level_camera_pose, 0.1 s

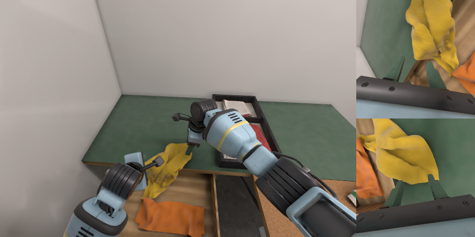R 44 555 436, -21 98 1, 8 1 100, 54. L -127 541 338, 5 74 67, 20 65 -73, 49. Base. Head 5 42. Camera 1411, 0 67 74, 100 0 0
R511639359479598501508501600054 L468635334505574567520565427049 B500500500 E500500

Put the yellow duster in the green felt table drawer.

R512642360 L468635334505574567520565426049 E500499
